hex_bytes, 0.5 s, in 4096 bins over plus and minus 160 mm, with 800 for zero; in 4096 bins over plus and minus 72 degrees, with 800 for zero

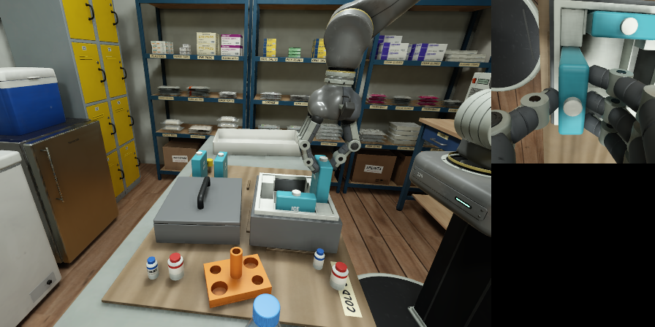R 192 225 555, -5 100 -2, -99 -4 11, 24, tips 0 -26 176, 30 22 178, 0 22 178, -30 22 178. Base. Camera 418, 1 39 92, 100 -2 0

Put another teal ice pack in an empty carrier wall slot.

7FE7E2A92800800800EDB80072A85180087B82580087E824800873821800800800
